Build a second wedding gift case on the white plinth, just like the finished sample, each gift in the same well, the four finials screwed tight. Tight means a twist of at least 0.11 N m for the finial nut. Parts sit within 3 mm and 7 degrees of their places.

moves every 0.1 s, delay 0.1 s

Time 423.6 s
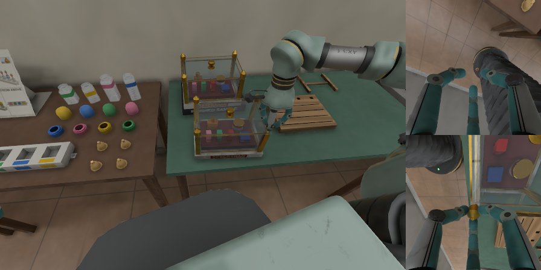C552 R557612348507599489547506588019t500482646i516509645m486508646e613546317 L395591265500600500546500589035t500525646i521487647m478487647e356539207

hold
hold
hold
hold
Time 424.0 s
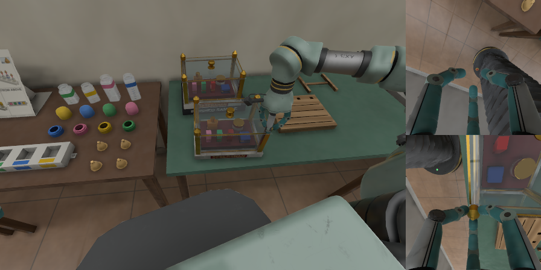C552 R557614348507599490547506588019t500482646i516509645m486508646e613547317 L395591265500600500546500589035t500525646i521487647m478487647e356539207

Rt500508496i490493495m509494495
Rt500503499i497498499m503498499
Rt500499500i501500500m499500500
Rt500498500i502501500m498501500
R500500499t500497500i503502500m497502500
Rt500497500
hold
Rt500498500m497502500
R501499499500499501500i501501500m497502500
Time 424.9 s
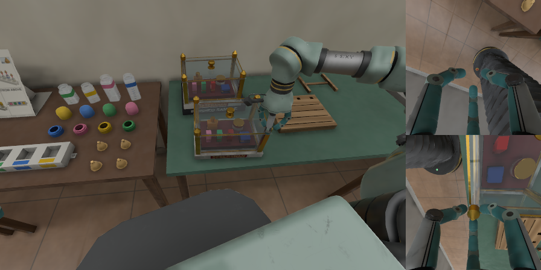C552 R557614348507599490547506588027t500478646i519511646m482510646e613547317 L395591265500600500546500589035t500525646i521487647m478487647e356539207

R500499499501497501500t500498500
R500498498501494502500
R500499498503489503500i501501500
R500499498504484504500
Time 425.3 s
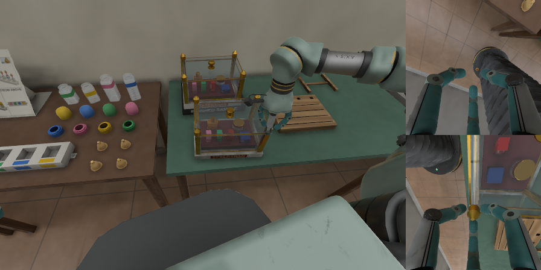C552 R557614348506599490545506589032t500476646i520512646m479512646e613547317 L395591265500600500546500589035t500525646i521487647m478487647e356539207

R500499498506481505500
R500499497506480505500t500503500i498498500m503498500
R500500497505482504500t500509500i493495500m504498500
R500501498504486503500t500504500
